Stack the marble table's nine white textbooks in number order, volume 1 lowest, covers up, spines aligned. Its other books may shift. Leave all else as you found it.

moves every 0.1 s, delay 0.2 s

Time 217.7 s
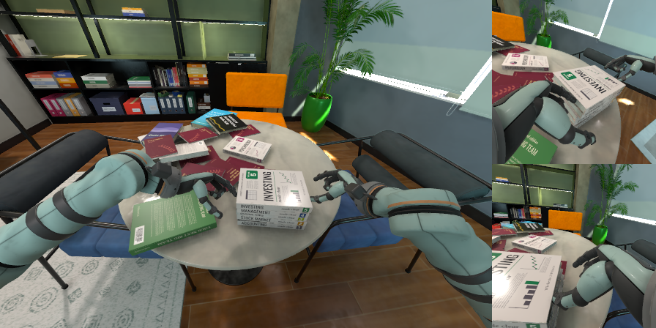C538 R543577324442574536539486591038t516506604i513576606m505537563e610590250 L488577313573556461461487409041t513497604i515425605m505463562e393575263 E496515

R500503500500505500500t500492499 L505502506499505500500i497492499
Rt500492499 L505502505499504501500i497493499
R498502500501502500500t499493499 L504502502499503501500
Rt499494499
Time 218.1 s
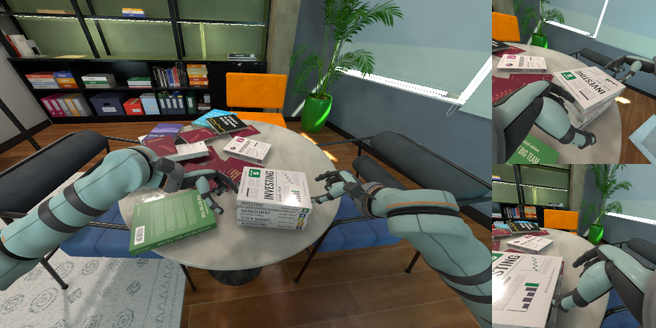C538 R544577324444574538544487589041t515503604i513576606m505537563e609591251 L488577315572556458457487411042t513497604i513423605m505463562e396575265 E496515

R498503500t499495500 Li498494499
Rt498495500
Rt498496500
hold
Rt497496499 L503503498i499495499
R497502502501499499500t497497499 L503503496499499501500
R497502503501497499500 L503503495499498501500i499496500
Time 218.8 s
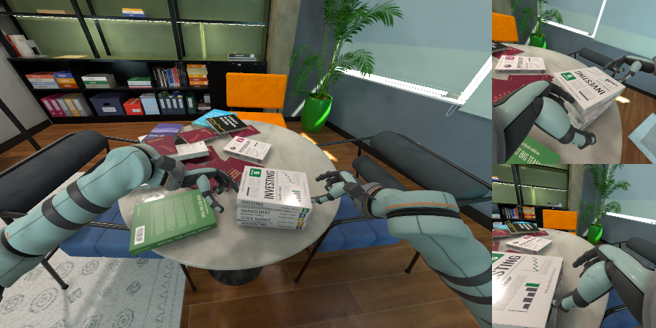C538 R544577324444573539544487589041t515503604i513576606m505537563e609591251 L489577316571556457456488411041t513497604i512423605m505463562e397575266 E496515

R498503503500497499500t497498500 L503503495498498501500
R498503503500498499500t498499500 L504503495498498500500i499499500
Rt497501500 Li499500500
Li500502500
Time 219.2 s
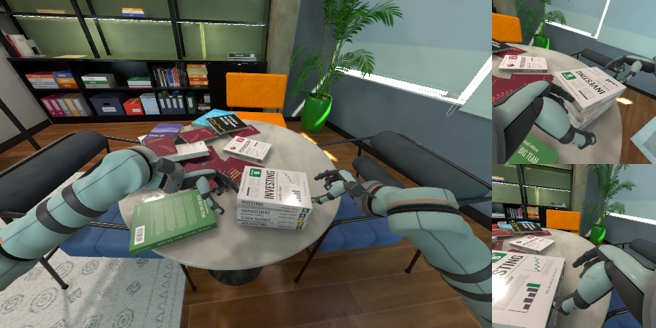C538 R544577325443574536541487590042t514502603i513576606m505537563e609590251 L489577315572556460460488409043t513497604i512420605m505463562e395575265 E496515

Rt498502501 Li500503501
Rt498503501 Li500504501
Li500505501
R497504501t498504500 L504503498i500506500
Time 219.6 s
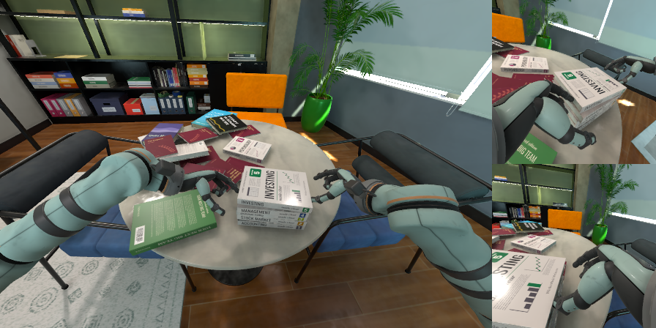C538 R544577325442574535539487591041t513502603i513576606m505537563e609590251 L489577314573556461461488409043t513497604i512419605m505463562e395575264 E496515

R497504502501500500500 L505503497498501501500i500506500
R496503503501499500500 L504503495498499501500i500505500
R497503503501498499500 L503502494499498501500i499503501
R497503503501497499500 L503502494499498501500i499501501
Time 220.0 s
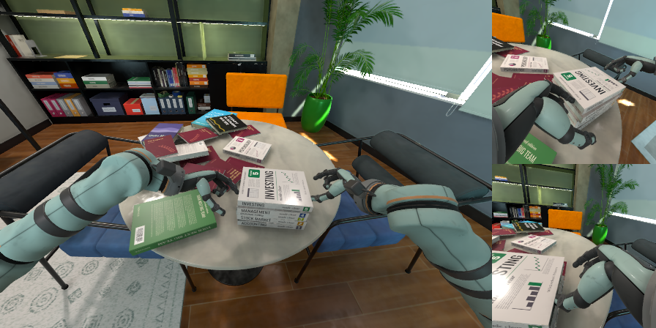C538 R543577325442574535539487591037t513507604i513576606m505537563e609590251 L489577314573556461461488409041t513497604i513425605m505463562e395575265 E496515

R497503502501497500500t499497501 L503502494499498500500
Rt499496501 Li499498500
Rt499495501 Li499497500
R498503501501501499500t499493501 Li500496500
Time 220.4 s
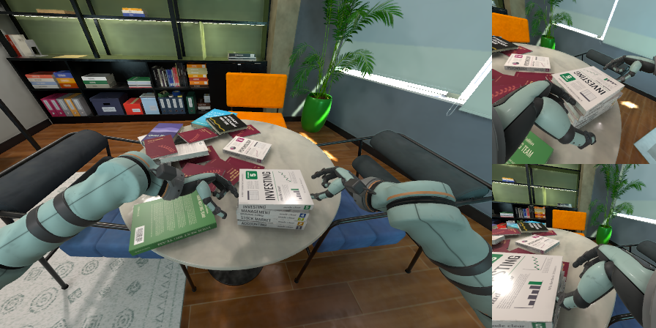C538 R543577326440573532534487593034t512510603i513576606m505537563e609590251 L489577312575556465466488407039t513497604i513428606m505463562e393575263 E496515

hold
Rt500492500 L502503499i500495499
Rt500491500 Li500494499
R498504498500502500500t500490499 L502503500498503501500
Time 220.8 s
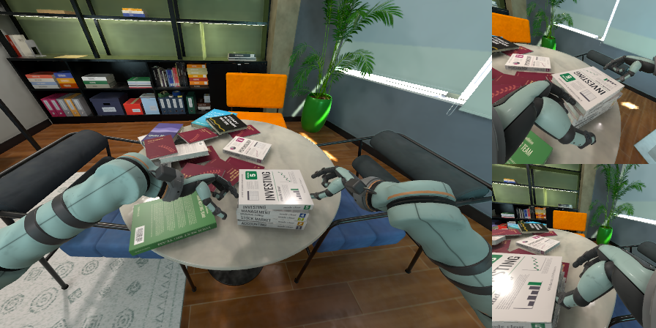C538 R543577326441573533534486593035t512509605i513576606m505537563e609590251 L489577312575556465466488407039t513497604i513428606m505463562e393575263 E496515

R499504497500503500500t500489499 L500502502499504501500i499493499
R499503497501503499500t499488499 L500502502499504500500
R499502497501503499500t498488499 L500502502i498492499
R501502497 L499502501499502501500
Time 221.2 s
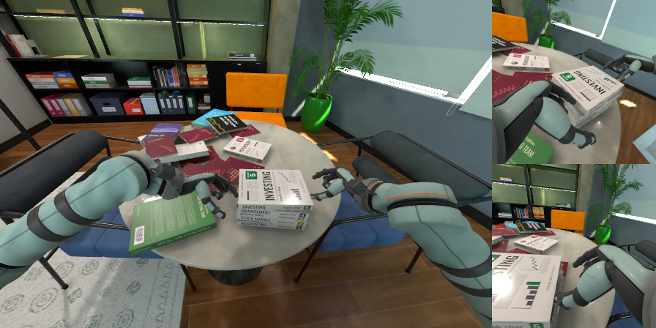C538 R543577326441573534537487592036t514508604i513576606m505537563e609590251 L489577313574556463463487408039t513497604i513427605m505463562e393575263 E496515

R503503498500501500500t497490499 L496502500i498492500
R506502499 L493502500i498493500
R506501499t496496499 L493500500
R504498498t500504501 Li501503500
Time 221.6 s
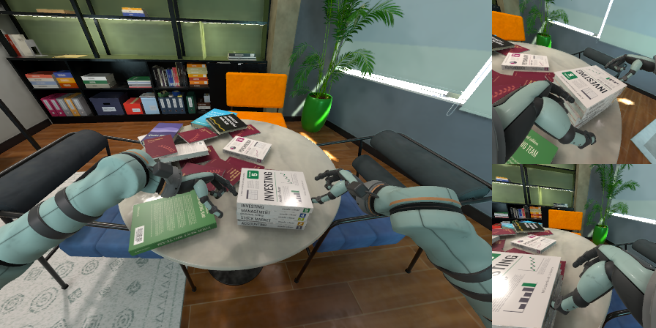C538 R545578325442574535539487591045t513499604i513576606m505537563e610590250 L487578313573556461461486409043t513497604i512420605m505463562e393575263 E496515

Rt501506501 Li502506500
Li501505500
hold
hold
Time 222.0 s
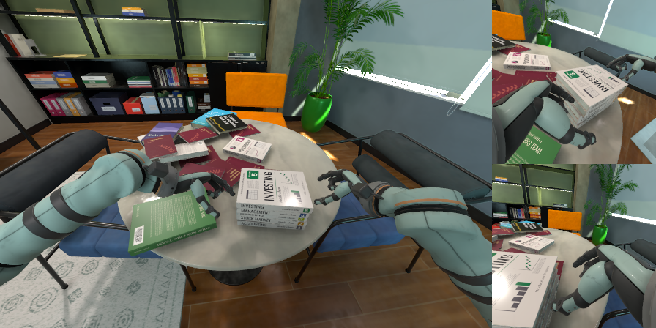C538 R546578324442574536539486591043t512501604i513576606m505537563e611590248 L486578313573556460461486409041t513497604i513423605m505463562e392574262 E496515

hold
R500500499 L500499500
L500500501
hold
R499499500
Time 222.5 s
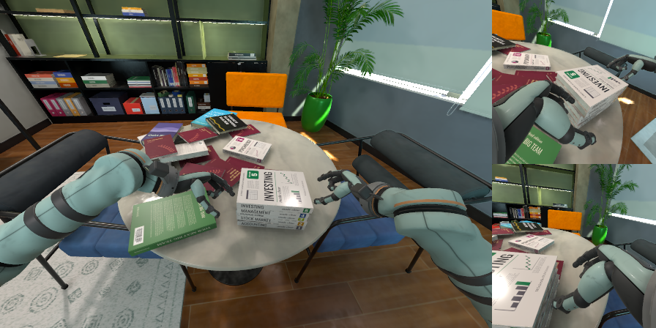C538 R546578325442574536539486591041t513502604i513576606m505537563e611590248 L486578313573556460461486409041t513497604i512424605m505463562e392574262 E496515

hold
hold
R500494499 L499494499
R501488499 L499488499
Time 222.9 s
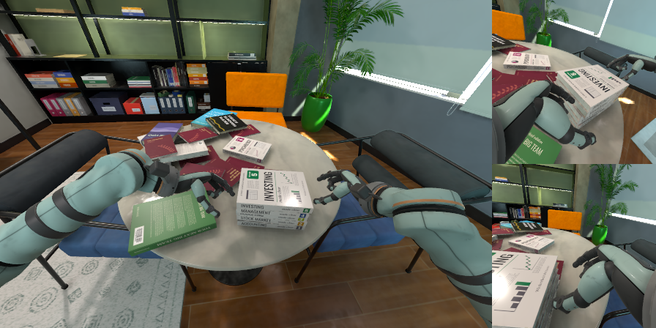C538 R546578325442574536539486591041t513502604i513576606m505537563e611590248 L486578313573556460461486409041t513497604i512424605m505463562e393575262 E496515

R502482498 L498482499
R502477498 L498477499
R502476499 L497476499
R503478499 L497478499
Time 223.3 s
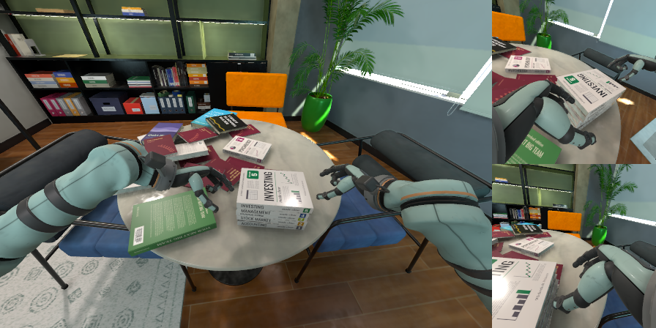C538 R547572324442574536539486591041t513502604i513576606m505537563e612587250 L486572313573556460461486409041t513497604i512424605m505463562e392572263 E496515

R502485499 L498486499
L499494499
R500498499
hold
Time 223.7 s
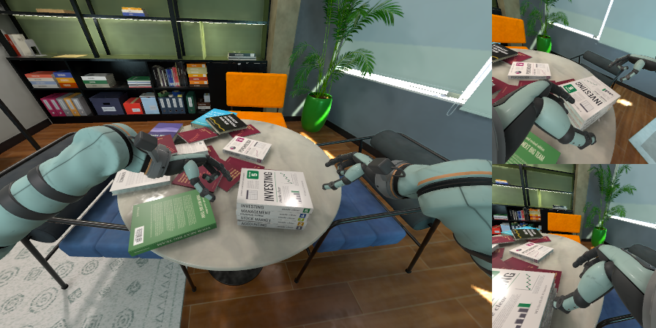C538 R548565325442574536539486591041t513502604i513576606m505537563e613581253 L485565314573556460461486409041t513497604i512424605m505463562e392567265 E496515

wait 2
B501501498
B506507490
B513516478
B521525465
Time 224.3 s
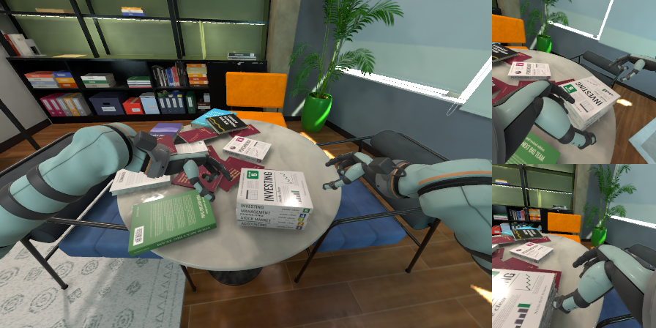C538 R548565325442574536539486591041t513502604i513576606m505537563e613580253 L485565314573556460461486409041t513497604i512424605m505463562e391567265 E496515

B528533454
B534539446
B538544439
B540546434
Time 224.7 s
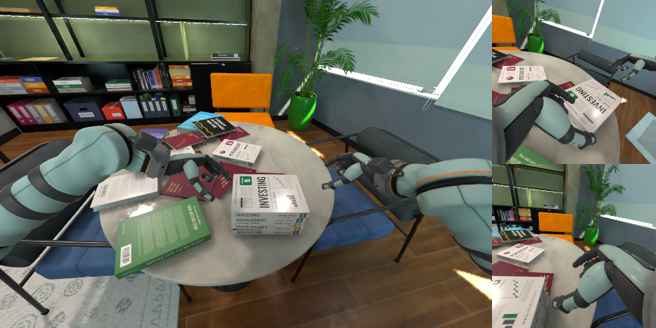C538 R547565325442574536539486591041t513502604i513576606m505537563e613581254 L484565314573556460461486409041t513497604i512424605m505463562e391567265 E496515

B541546433
B541546435
B538543439
B533538446
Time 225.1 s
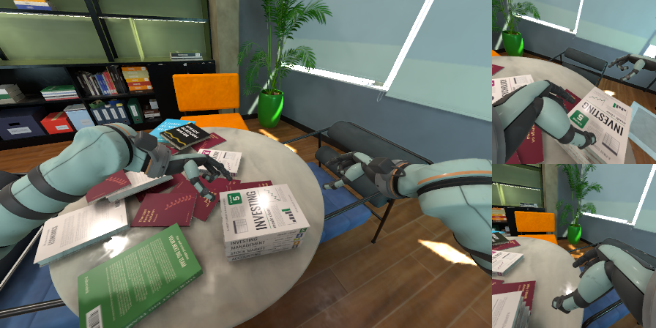C538 R548565325442574536539486591041t513502604i513576606m505537563e614581253 L485565314573556460461486409041t513497604i512424605m505463562e392567265 E496515

B527532455
B521525465
B514516477
hold
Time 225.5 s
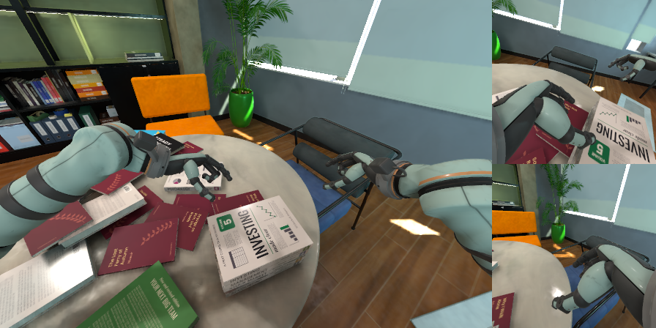C538 R548565324443574535539486591041t513502604i513576606m505537563e614580252 L485565313573556460461486409041t513497604i512424605m505463562e392566264 E496515

hold
hold
hold
hold
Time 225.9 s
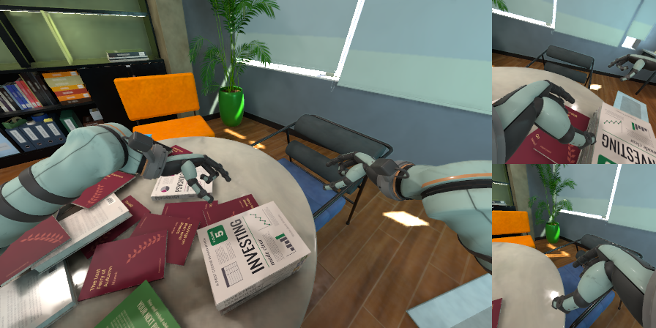C539 R546565322442573535539487591041t513502604i513576606m505537563e611579250 L483565311572556460461485409041t513497604i512424605m505463562e388566260 E496515

hold
hold
hold
hold
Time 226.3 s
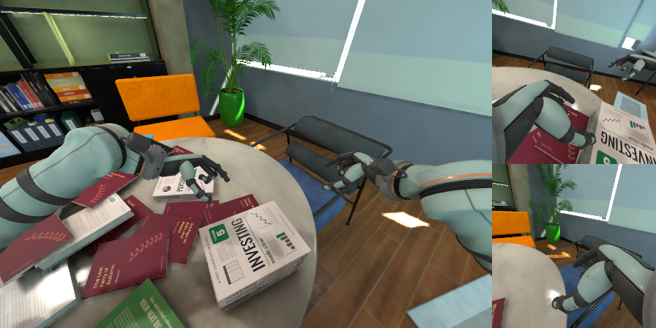C539 R546565322442574536539486591041t513502604i513576606m505537563e612579251 L483565311573556460461486409041t513497604i512424605m505463562e388566261 E496515

hold
L499500498 E502501
E517511
E544531
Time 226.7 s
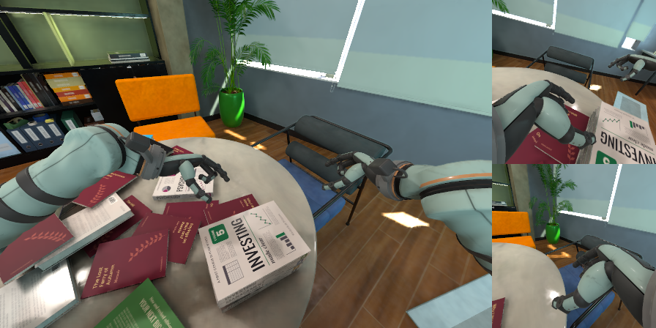C539 R546565322442574536539486591041t513502604i513576606m505537563e612579251 L483565311573556460461486409041t513497604i512424605m505463562e388566261 E496515

L499499499 E573552
E590564
E585561
E559542
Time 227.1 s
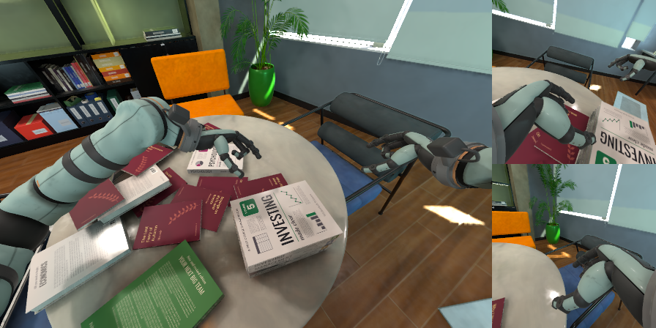C546 R564561313450574546555486582041t513502604i513576606m505537563e615576231 L500561314564556447445486418041t513497604i512424605m505463562e397563282 E508523

hold
hold
hold
R498499499
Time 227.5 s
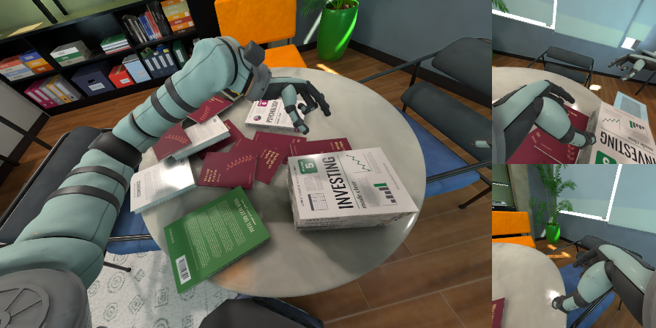C554 R584558298462574556573486567041t513502604i513576606m505537563e614572206 L522558313550556434427486433041t513497604i512424605m505463562e414559306 E522533

hold
hold
R493499503498498500500 L493501504499499501500
R488501508496496501500 L485504511497497501500
R480504514494494502500 L476509519494494502500
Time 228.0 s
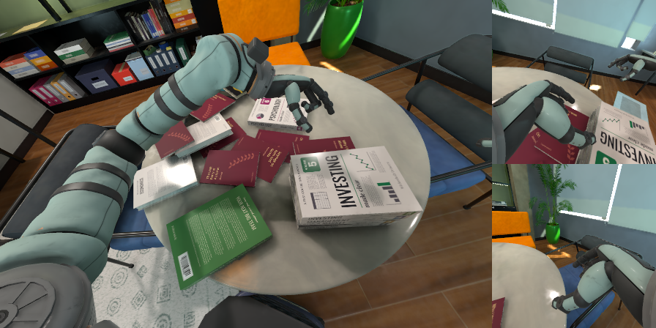C554 R584558297462574556573487567041t513502604i513576606m505537563e614572205 L522558313549556434427486433041t513497604i512424605m505463562e415559307 E523534

R473506519491492503500 L469513526492492503500
R468507522489490504500 L464514530491492503500
R466508524488489504500e484501538 L462514532491491503500
R465509525488488504500 L461515533491490504500
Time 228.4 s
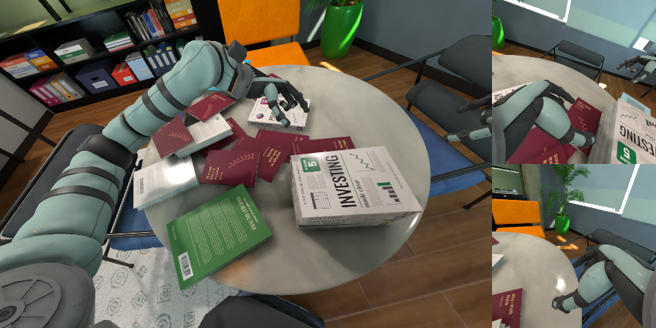C554 R575561304454578543566498575041t513502604i513576606m505537563e613569214 L511562323554552433434476428041t513497604i512424605m505463562e408559304 E523534

R465509525489488504500 L461515532491490504500
R465509525489489504500 L461515532491491504500
R465509525488489504500 L462515532491491504500
R465510525488489504500e471499536 L463514531491491504500
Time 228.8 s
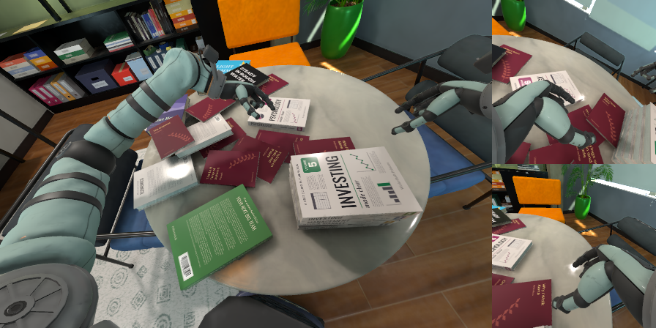C554 R560566315444580519551516585041t513502604i513576606m505537563e606567231 L495569338561545435447462424041t513497604i512424605m505463562e399559300 E523534

R465510525489489504500e467500534 L467513527492492504500
R465510525489488504500e464496533 L475509520494494503500
R466509524489489504500e462492532 L483505512497496502500
R468509522489490504500e460491529 L491503505499497501500
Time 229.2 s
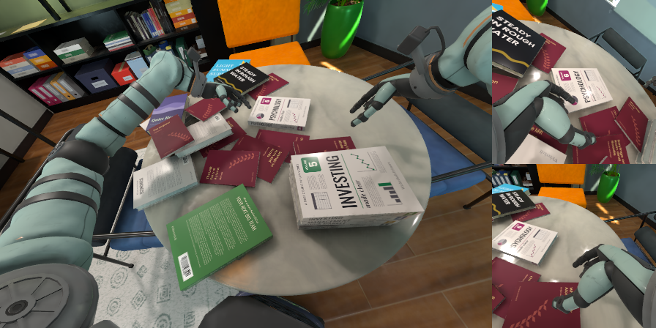C555 R545571326438578493534535587041t513502604i513576606m505537563e594564247 L480575351566540437459449424041t513497604i512424605m505463562e397557299 E523534

R471509520490491503500 L497501500500499500500
R477507514493493502500
R485504508496496502500
R493501503
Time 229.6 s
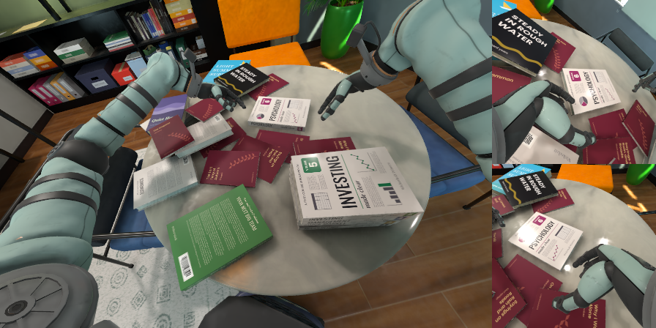C554 R532575335437572470518551584041t513502604i513576606m505537563e578559260 L478576354568540438462447424041t513497604i512424605m505463562e397557299 E523534

hold
R499499498 L498499499
hold
R498500498 L498501499
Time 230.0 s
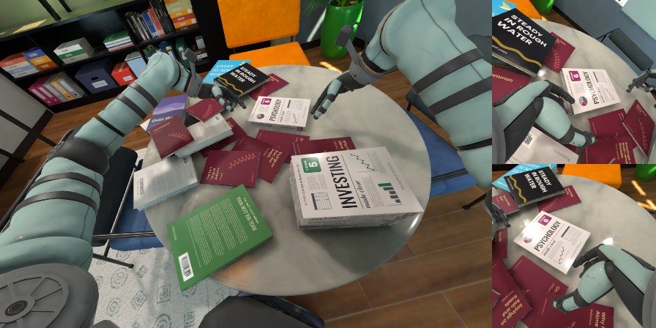C554 R529576337436570467516553583041t513502604i513576606m505537563e572557263 L478576354568540438462447424041t513497604i512424605m505463562e397557299 E523534

R498504498 L499505499
R498510498 L500510499
R498516498 L500516499
R498519498 L499520499
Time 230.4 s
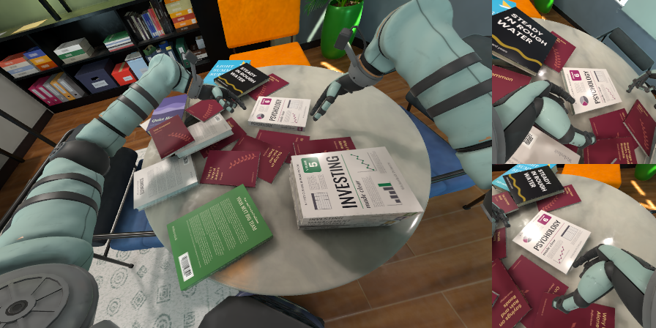C554 R529577337436570468516553583041t513502604i513576606m505537563e572557263 L478578354568540438462447424041t513497604i512424605m505463562e398557299 E523534

R499516498 L498517498
R499511498 L498512498
R499507498 L499508499
R498504498 L499505499
